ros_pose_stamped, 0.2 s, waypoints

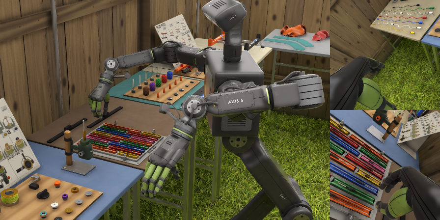R 524 -360 882, 0 0 -100, 52 86 0, 27, tips 15 26 124, 24 67 125, 6 68 125, -10 41 66, -22 39 59. L 291 528 1058, 0 0 -100, -76 -65 0, 96, tips 15 12 123, 21 -106 124, 4 -106 125, -13 -107 122, -28 -104 102. Base. Camera 340 1672 1753, -4 -92 -39, -100 4 1
right_pose: {position: {x: 0.5241, y: -0.3595, z: 0.8824}, orientation: {x: -0.269, y: -0.963, z: 0.000, w: 0.002}}
right_gripper: {position: 0.0266}
right_thumb: {thumb_x: 0.0152, thumb_y: 0.0261, thumb_z: 0.1244}
right_index: {index_x: 0.0236, index_y: 0.0673, index_z: 0.1252}
right_middle: {middle_x: 0.0061, middle_y: 0.0681, middle_z: 0.1252}
right_ring: {ring_x: -0.0098, ring_y: 0.0407, ring_z: 0.0658}
right_little: {little_x: -0.0215, little_y: 0.0393, little_z: 0.0592}
left_pose: {position: {x: 0.2907, y: 0.5285, z: 1.0580}, orientation: {x: -0.909, y: 0.417, z: -0.002, w: 0.001}}
left_gripper: {position: 0.0960}
left_thumb: {thumb_x: 0.0151, thumb_y: 0.0120, thumb_z: 0.1231}
left_index: {index_x: 0.0211, index_y: -0.1056, index_z: 0.1242}
left_middle: {middle_x: 0.0040, middle_y: -0.1062, middle_z: 0.1253}
left_ring: {ring_x: -0.0125, ring_y: -0.1069, ring_z: 0.1215}
left_little: {little_x: -0.0281, little_y: -0.1044, little_z: 0.1022}
base: {forward: 0.0000, left: 0.0000, turn_left: 0.000}

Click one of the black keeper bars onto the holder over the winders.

right_pose: {position: {x: 0.5231, y: -0.3693, z: 0.8810}, orientation: {x: -0.342, y: -0.940, z: 0.000, w: 0.002}}
right_gripper: {position: 0.0279}
right_thumb: {thumb_x: 0.0155, thumb_y: 0.0254, thumb_z: 0.1243}
right_index: {index_x: 0.0236, index_y: 0.0679, index_z: 0.1251}
right_middle: {middle_x: 0.0061, middle_y: 0.0686, middle_z: 0.1252}
right_ring: {ring_x: -0.0098, ring_y: 0.0407, ring_z: 0.0659}
right_little: {little_x: -0.0213, little_y: 0.0394, little_z: 0.0593}
left_pose: {position: {x: 0.2903, y: 0.5282, z: 1.0582}, orientation: {x: -0.909, y: 0.417, z: -0.003, w: 0.001}}
